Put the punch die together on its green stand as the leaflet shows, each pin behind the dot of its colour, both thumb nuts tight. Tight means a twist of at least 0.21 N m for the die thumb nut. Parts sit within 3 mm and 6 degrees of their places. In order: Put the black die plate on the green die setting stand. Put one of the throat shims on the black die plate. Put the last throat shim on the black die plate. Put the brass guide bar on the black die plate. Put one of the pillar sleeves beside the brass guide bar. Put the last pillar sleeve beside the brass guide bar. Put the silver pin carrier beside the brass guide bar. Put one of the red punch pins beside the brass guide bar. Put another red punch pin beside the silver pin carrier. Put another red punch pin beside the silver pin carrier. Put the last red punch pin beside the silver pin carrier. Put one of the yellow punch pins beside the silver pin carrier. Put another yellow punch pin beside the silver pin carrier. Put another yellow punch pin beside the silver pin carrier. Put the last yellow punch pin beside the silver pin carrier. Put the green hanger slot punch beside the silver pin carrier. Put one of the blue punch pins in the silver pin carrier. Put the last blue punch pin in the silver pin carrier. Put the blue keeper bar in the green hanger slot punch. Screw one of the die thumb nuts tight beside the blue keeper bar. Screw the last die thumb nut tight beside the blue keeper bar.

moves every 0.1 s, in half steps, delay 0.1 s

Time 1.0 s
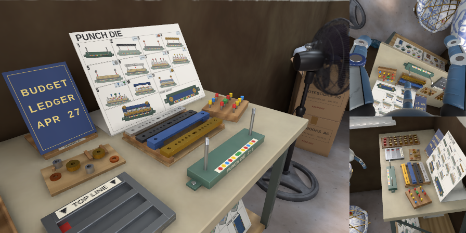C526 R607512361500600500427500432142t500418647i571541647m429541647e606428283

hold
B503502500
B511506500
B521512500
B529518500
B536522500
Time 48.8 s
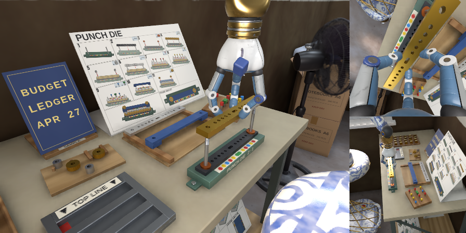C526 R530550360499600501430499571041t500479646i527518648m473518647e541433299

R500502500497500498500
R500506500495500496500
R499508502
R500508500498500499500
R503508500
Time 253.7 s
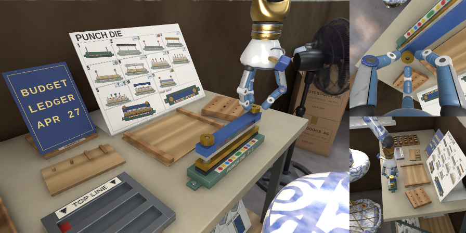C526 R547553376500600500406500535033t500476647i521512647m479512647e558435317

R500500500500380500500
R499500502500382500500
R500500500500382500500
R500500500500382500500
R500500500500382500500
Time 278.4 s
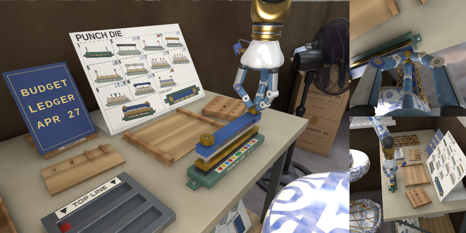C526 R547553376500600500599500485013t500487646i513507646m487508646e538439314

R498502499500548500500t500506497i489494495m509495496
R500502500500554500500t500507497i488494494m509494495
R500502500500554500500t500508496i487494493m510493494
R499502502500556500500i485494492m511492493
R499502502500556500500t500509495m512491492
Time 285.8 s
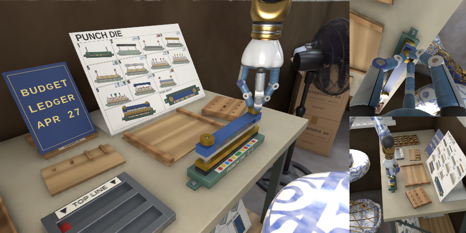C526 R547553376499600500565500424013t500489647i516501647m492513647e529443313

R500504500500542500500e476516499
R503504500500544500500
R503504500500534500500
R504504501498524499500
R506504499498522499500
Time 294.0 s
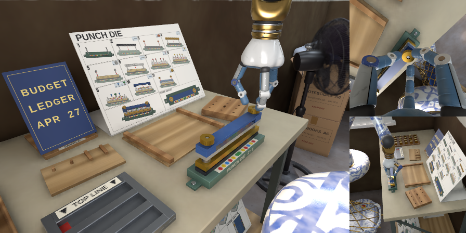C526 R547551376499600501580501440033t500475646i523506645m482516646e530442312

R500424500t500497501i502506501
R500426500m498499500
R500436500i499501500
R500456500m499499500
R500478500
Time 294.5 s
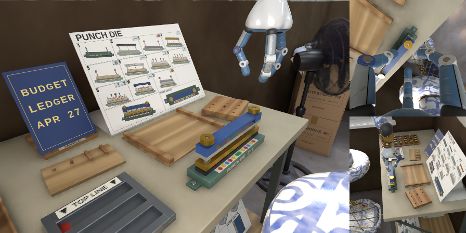C526 R547533376499600501580502440044t500470647i526514647m475516647e537436303

hold
hold
hold
hold
hold
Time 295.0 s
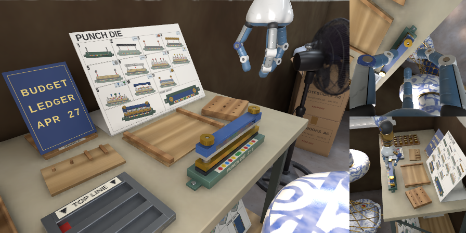C526 R547531376499600501580501440044t500470647i526514646m474515647e538435302

hold
hold
hold
hold
hold
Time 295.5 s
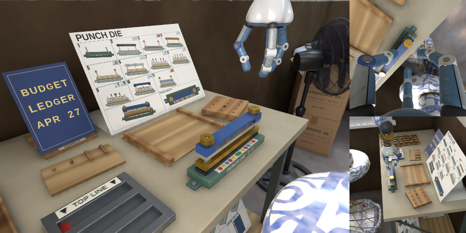C526 R547531376499600501580501440044t500470647i526514646m474515647e538435302

done
